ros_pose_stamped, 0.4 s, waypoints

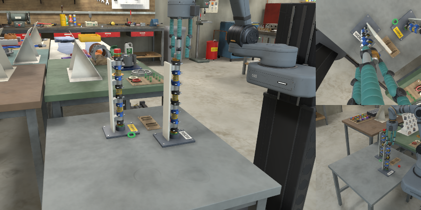R 443 -157 365, -1 0 -100, 99 -16 -1, 48. Base. Camera 1031 709 529, -47 -82 -34, -87 49 1
pose: {position: {x: 0.4431, y: -0.1568, z: 0.3654}, orientation: {x: -0.761, y: -0.649, z: 0.004, w: 0.001}}
gripper: {position: 0.0475}
base: {forward: 0.0000, left: 0.0000, turn_left: 0.000}

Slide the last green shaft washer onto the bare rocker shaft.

pose: {position: {x: 0.4724, y: -0.1588, z: 0.4073}, orientation: {x: -0.812, y: -0.583, z: 0.002, w: 0.000}}
gripper: {position: 0.0565}
